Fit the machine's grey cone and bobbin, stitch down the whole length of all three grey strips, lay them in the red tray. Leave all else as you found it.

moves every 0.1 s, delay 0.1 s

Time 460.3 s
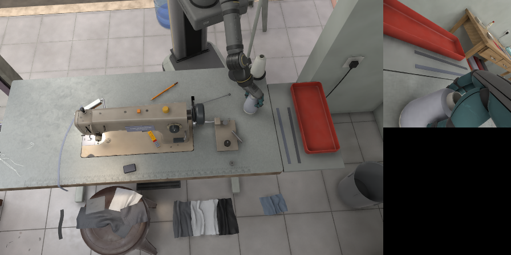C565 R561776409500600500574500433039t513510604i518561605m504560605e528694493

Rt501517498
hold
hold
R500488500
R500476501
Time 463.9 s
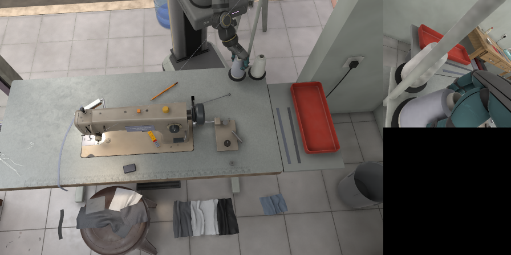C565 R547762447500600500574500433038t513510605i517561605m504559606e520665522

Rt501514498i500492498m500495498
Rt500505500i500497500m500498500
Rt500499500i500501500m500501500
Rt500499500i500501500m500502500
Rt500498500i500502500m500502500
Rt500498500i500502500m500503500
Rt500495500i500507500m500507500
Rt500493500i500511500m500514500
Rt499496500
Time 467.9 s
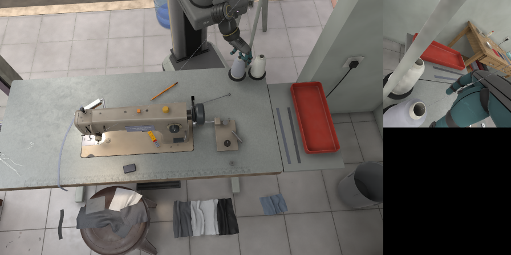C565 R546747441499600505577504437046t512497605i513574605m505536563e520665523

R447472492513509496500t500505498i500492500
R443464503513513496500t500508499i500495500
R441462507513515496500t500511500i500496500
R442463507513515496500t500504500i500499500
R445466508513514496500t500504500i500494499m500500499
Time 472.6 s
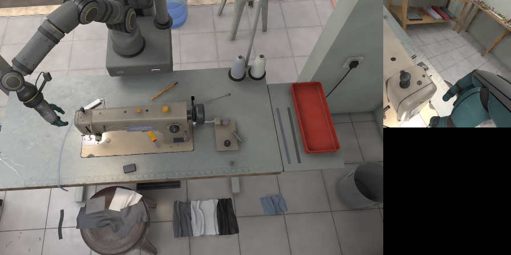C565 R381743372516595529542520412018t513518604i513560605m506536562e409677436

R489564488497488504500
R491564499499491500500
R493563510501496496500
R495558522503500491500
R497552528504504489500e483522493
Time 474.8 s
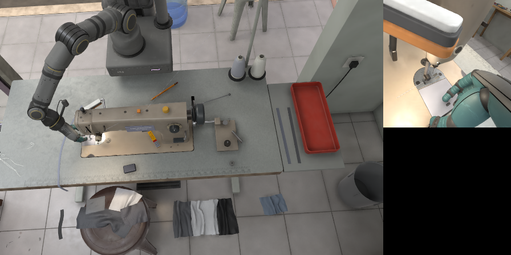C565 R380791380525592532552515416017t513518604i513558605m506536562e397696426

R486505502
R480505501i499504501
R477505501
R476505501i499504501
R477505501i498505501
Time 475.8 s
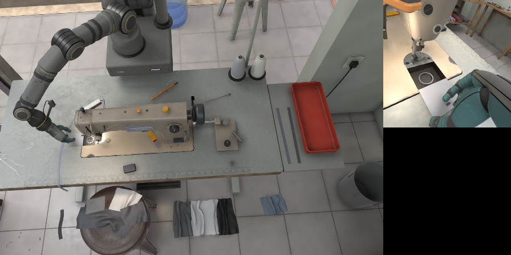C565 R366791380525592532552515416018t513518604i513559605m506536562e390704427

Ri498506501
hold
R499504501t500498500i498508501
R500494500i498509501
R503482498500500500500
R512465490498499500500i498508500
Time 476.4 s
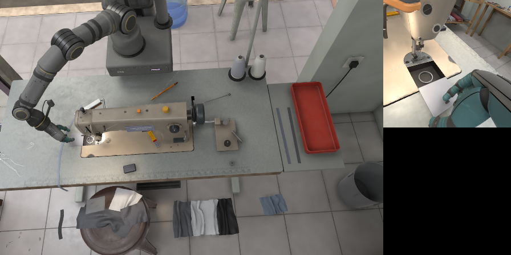C565 R366790380525591532552515416022t513516604i512565606m506536562e390704427

R521453484495498499500i500498499
R528446479493497499500i501495499
R530444478491496499500e522467507
R531443477491496499500i501497500
R531443477491496498500
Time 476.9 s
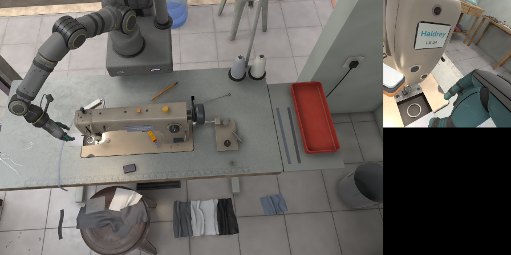C565 R376768371524594523555506417022t513516604i512564605m506536562e398689430

R531444477491496498500
R532445478491496498500
R534446477492497499500
R538450477494497499500
R546460478498498499500
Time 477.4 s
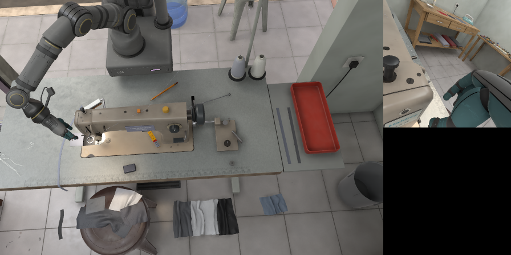C565 R389746362525596514559496420022t513516604i512563605m506536562e404682434

R554472480502498499500
R562487482506499500500
R565499484509499501500
R566505486510499501500
R566507486508499500500
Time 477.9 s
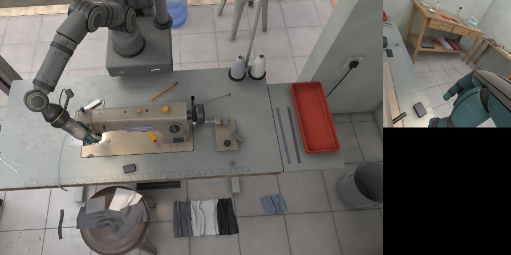C565 R416738354524595521561502421021t513516604i512563605m506536562e415678433

R566504485505498498500
R566502485502498497500e523506491
R564501485500497496500e522507491
R560501486499497496500
R548500489498497497500
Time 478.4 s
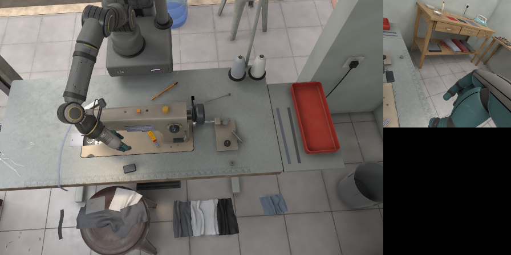C565 R444739347527593526564503424021t513516604i512563605m506536562e425681429

R535500491498498497500
R520499495
hold
hold
hold
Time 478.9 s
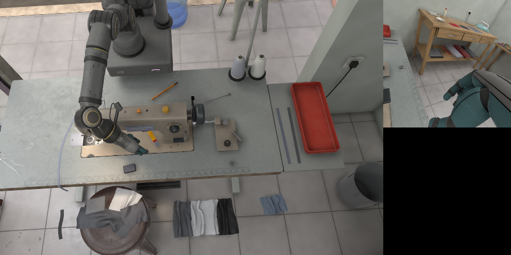C565 R454739345529592525566500425021t513516604i512563605m506536562e427682428

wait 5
B500504500
B500514500
B499529499
B499543498
R502500501 B499555498
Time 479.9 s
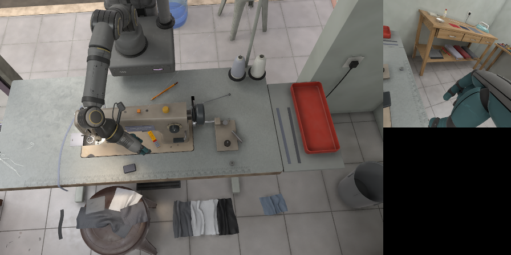C565 R458739345529592525566500425021t513516604i512563605m506536562e432682428

B499562498
B498565498
R500499500 B498562498
B498555498
B499544498
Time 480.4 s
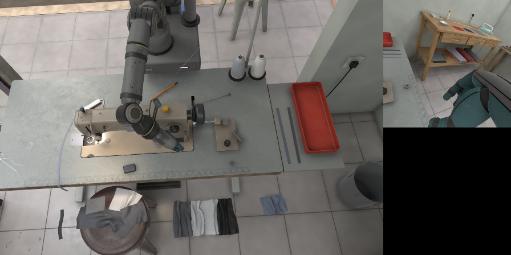C565 R487740348529592525565500424021t513516604i512563605m506536562e461682431

B499530499
B500514500
hold
hold
hold
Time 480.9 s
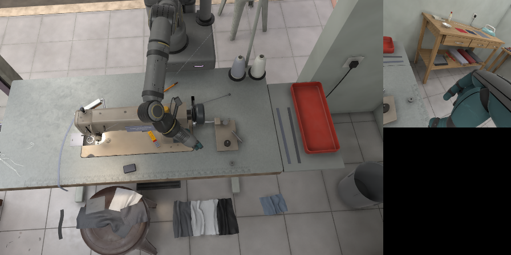C565 R500739349529592525565500424021t513516604i512563605m506536562e474682431

hold
hold
hold
R508509500499499501500
R517519500499498503500
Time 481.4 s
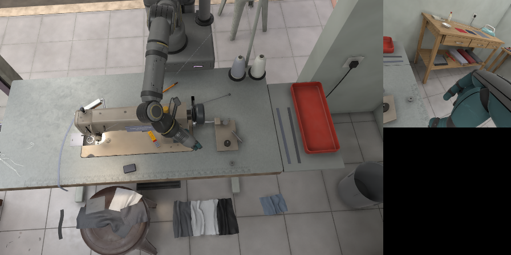C565 R499739349529592525565500424021t513516604i512563605m506536562e474682431

R531533500498496505500
R539542500497495506500
R545549500497494506500
R546552500497494507500
R547552500496494507500
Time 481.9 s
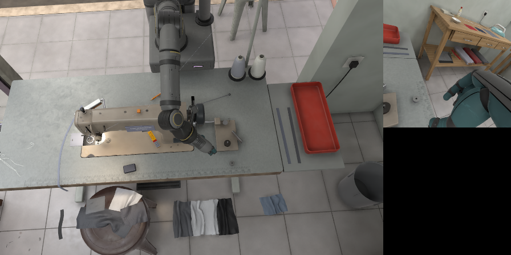C565 R515758348519595524570503429021t513516604i512563605m506536562e482688428

R546552500496494507500
R541552501496495506500
R533552500497496505500
R521545500
R510536500
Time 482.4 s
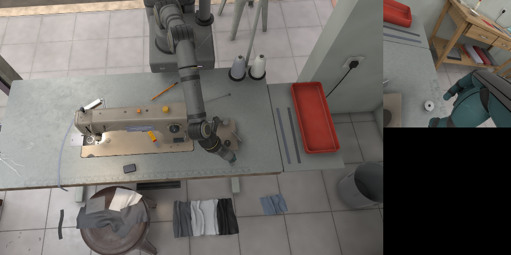C565 R531778348510597520575507434021t513516604i512563605m506536562e489697424

R502520500
R499509500
hold
hold
hold
hold
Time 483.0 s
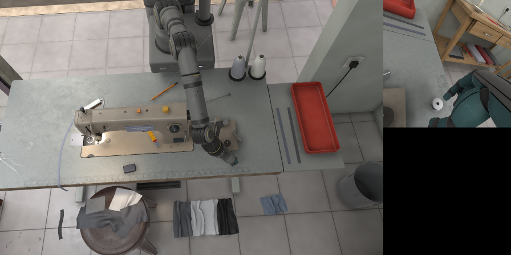C565 R532785348509598520575506434021t513516604i512563605m506536562e491703422

hold
R505503497t500501500i500498500
R510508494t500506499i501493499m500500499
R512513492t500501500i500499500m500500501
R510515494t500505499i500495499m500500499
R505515496t500499500i500502500m500500501
R502513499
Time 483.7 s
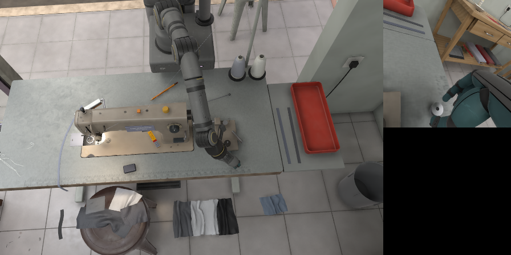C565 R536790346509598520575507434016t513519604i513559605m506536562e493710420

R500509500t500498501
hold
R499502500
hold
Rt500504500i499500501
Rt500506500i499497501
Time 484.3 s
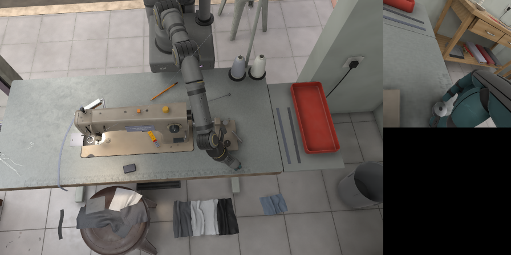C565 R536792346509598520575506434018t513518605i513560605m506536562e493712420

Rt500506500
Rt500505500i500496500
R498502501501500501500t500505500i500494500
Rt500504500i500494500
Rt500505500i500494500
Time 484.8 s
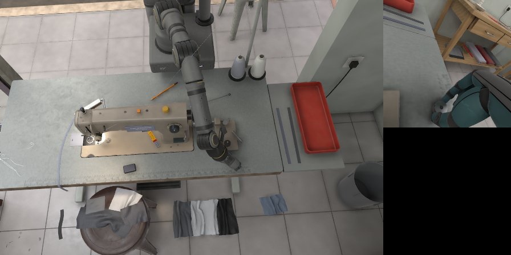C565 R537792346509598520575506434008t513525605i513556606m506536562e493712420

Rt500502499i500496499
Rt500506498i501493498m500500498
R499503501t501508497i502491497m500500497
hold
Rt500509498i501491498m500500497
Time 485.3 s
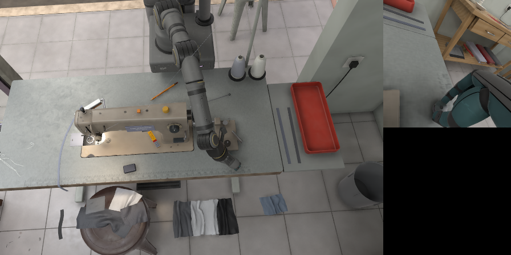C565 R537792346509598520575506434007t513526604i513554606m506536561e493712420

Rm500500497
hold
hold
Rt501509497m500500497
R498500501
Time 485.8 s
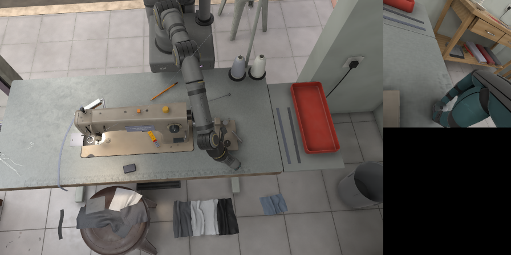C565 R537792346509598520575506434007t512526605i513553606m506536557e493712420

R498490501
R496477501500500499500m500500498
R489460500500500495500t501507498i501492497m500501498
R478448500500500490500t501505499i501495498m500501499e481464506
R468443500500500485500t501504499m500500501e471464506
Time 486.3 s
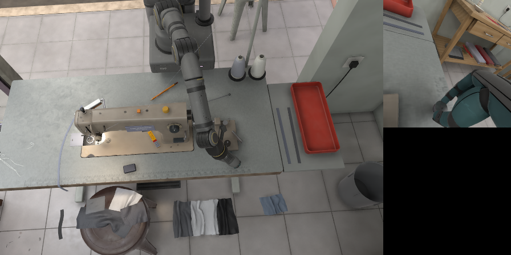C565 R536786346510597520575505434006t513526604i513554606m506537554e492707421

R462442500500500481500t501505499m500500503e465467507
R460444500501500480500t501506499
R461447500501500481500t501507499i501493499
R468457501501500484500t500508498m499500500
R477468501500500488500t500508498i501491498m500500499
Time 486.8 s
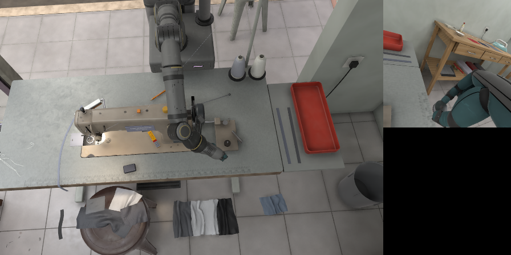C565 R521762346534592520574487434007t513526605i513554605m506537556e478694424

R487482500t500509497i501490497m500500498
R494492500t501506498i501493498
Rt501504499i501495499m499500500
Rm500500501
Rt500505499m500500502
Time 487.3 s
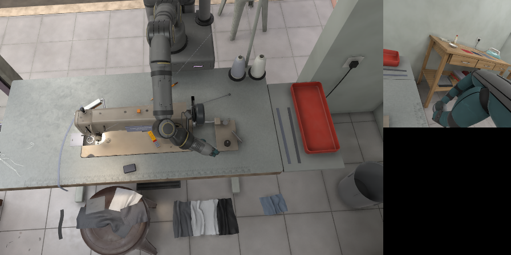C565 R516754346544588520572479434007t513526604i513554606m506537554e473691425

Rm500500502 B500499500
B500492500
B500479500
B500463500
B501449500
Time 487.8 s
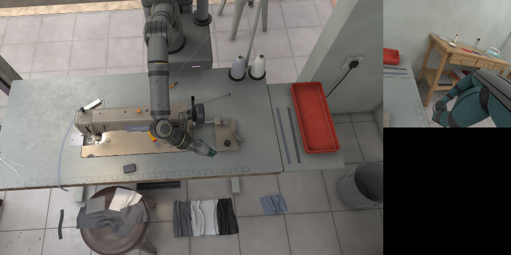C565 R512754346543588520572479434007t513526605i513554606m505537557e469691425

B501440500
B501436500
B500437500
B500442500
B500452499
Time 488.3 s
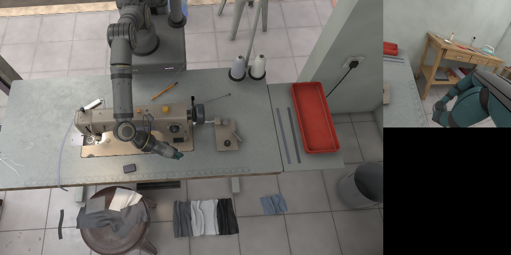C565 R481754344544588520572479434007t513526605i513554606m505537557e441692423

B501465499
B501481500
hold
hold
hold
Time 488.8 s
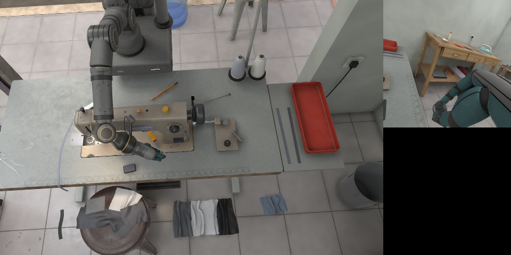C565 R469754343544588520572479434007t513526605i513554606m505537557e426692422

hold
R497498501
R490492504500501499500
R479484507500502498500
R464474512500504497500
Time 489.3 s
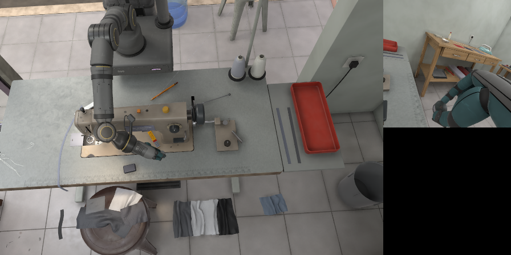C565 R467753344544588520571479433007t513526605i513554606m505537557e425691422

R453467516501506497500
R445464518501507498500
R441466517501507499500
R437474513500508502500t501506498i501493498
R434485509500510505500t501507498m500500499
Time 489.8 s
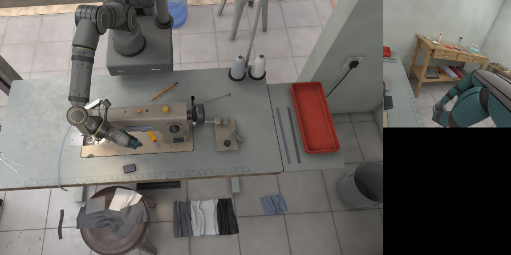C565 R447739350549586516564477427007t513526605i513554606m505537557e418680431

R433499504500511509500t501506499
R433512499500512513500t501505499i500495499
R436523496500512515500m500500501
R439531495500511517500
R441536500500509516500
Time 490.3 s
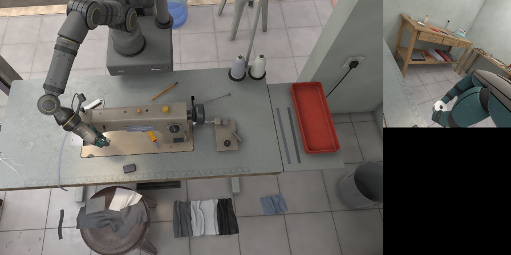C565 R416743350535594507553487416007t513526605i513554606m505537556e411678435

R444540506501507515500
R447541514502504511500t500506498i501493498
R450543521503502509500t500507498m500500499e487511494
R454543528503499506500t500506499e485512495
R457544534504497504500t500505499i501495499
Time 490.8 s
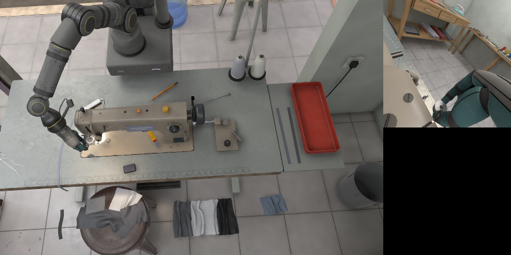C565 R394759355520598508549497413007t513526604i513554606m505537556e407681434

R460545537504495503500m500500501
R464546538505495502500
R479549535504496502500
R494550532503497501500
R507543524
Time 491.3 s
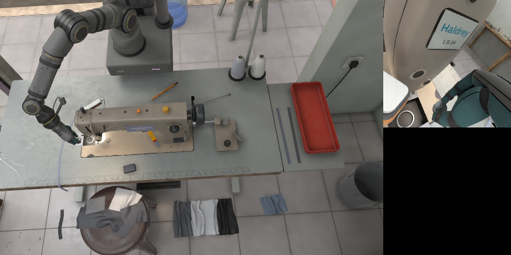C565 R380782372515598515554504416007t513526605i513554606m505537557e398689432

R511532517
R508518509
hold
hold
hold
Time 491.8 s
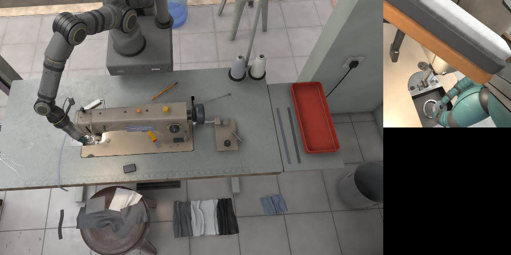C565 R383790377515598516555505417007t513526605i513554606m505537557e397690432

hold
hold
R501499499
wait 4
R504503500
R507507500
R507510500
R504511500
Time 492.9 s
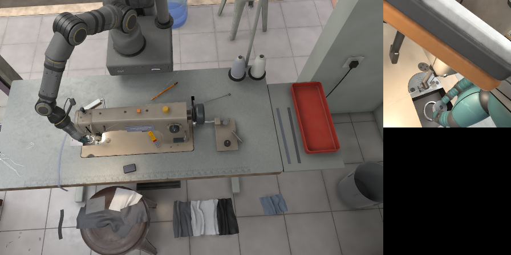C565 R384791376515598516555505417007t513526605i513554606m505537557e397690431

R501511500
R500510500
R500507500
hold
R500501500500500501500
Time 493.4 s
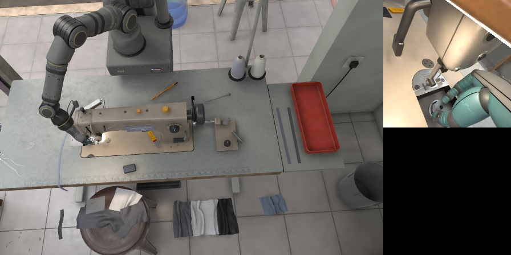C565 R385795376515598516555505417007t513526605i513554606m505537557e396692430

Ri500494498
Rt501507498i501493498
Rt500505499i500495499m500500499
Rt500502500i500498500m500500499
Rt500499500i500501500m500500501
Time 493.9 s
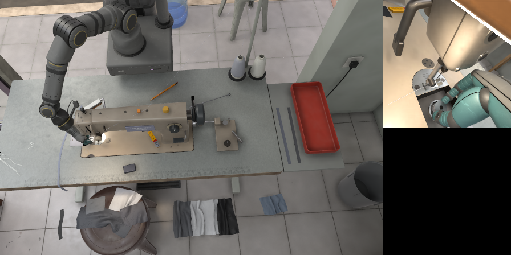C565 R385795376515598515555505417007t513526605i513554605m505537556e396692431

Rt500499500i500502500m500500501
Rt500498500i500503500
Ri500504500
Rt500496499i500506500m500500501
Ri500506500m500500502
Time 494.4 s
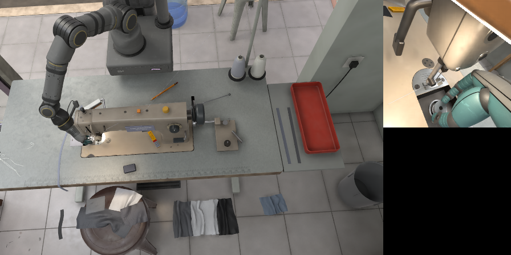C565 R385795376514598515555505417010t513523605i513555605m505537557e396692431

R500500500i500503500m500499503
Rt500499500i499500500m500500504
Ri500499500
Rm500500502
R500499500i500499500m500500501
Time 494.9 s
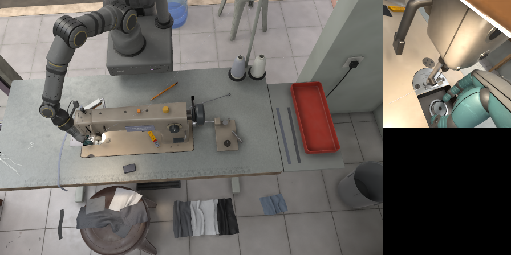C565 R385796377514598516555505417016t513520604i513560605m505536561e396692430

R499492500
R495485500501500499500t500498500i500501500
R483481502505501497500
R470484505509503496500
R461488506512504495500
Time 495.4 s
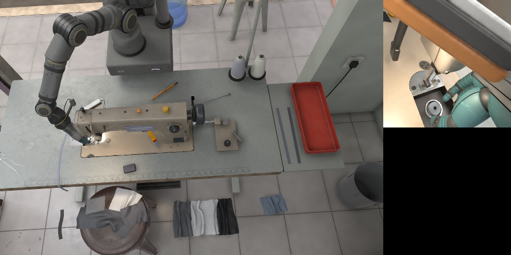C565 R380790377517597520554507416018t513518604i513560605m505536562e396692431

R460492507512503494500
R466495505510503495500
R475497504508502496500
R486499502
R494499501
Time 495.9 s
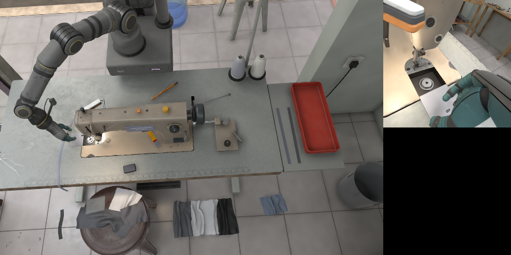C565 R368788380524592532552515416018t513518604i513560605m505536562e391700430

hold
hold
R500505500
R499510500
R499513500
R499511500
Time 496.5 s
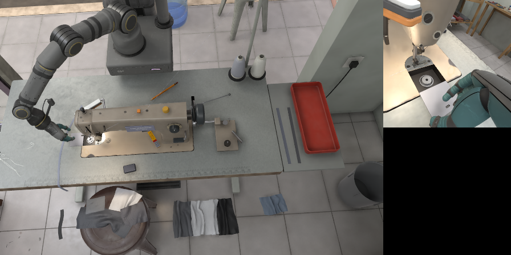C565 R367789380525591532552516416018t513518604i513560605m505536562e389703430

hold
R501504501
R506504501
R513504502i499502500
R520504502i499503501e512490495
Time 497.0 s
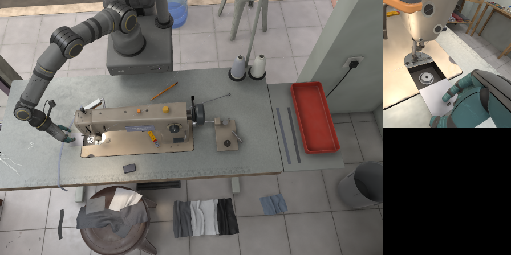C565 R367791380525592532552515416017t513518604i513559605m505536562e389704429

R523503502
R524503502i499505501
R523503502i499506501
R522503502
R519503502i499507501
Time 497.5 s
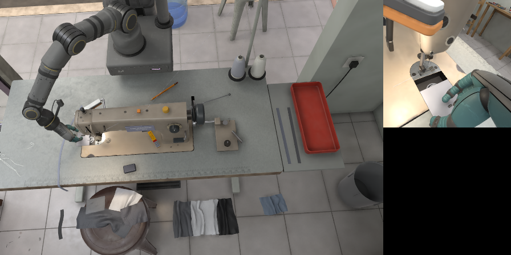C565 R376791380525592532551515416017t513518604i513558605m505536562e394698428

R513504501
R507503501i498508501
R504497501
R502492501i498509501
R497487501i499508501
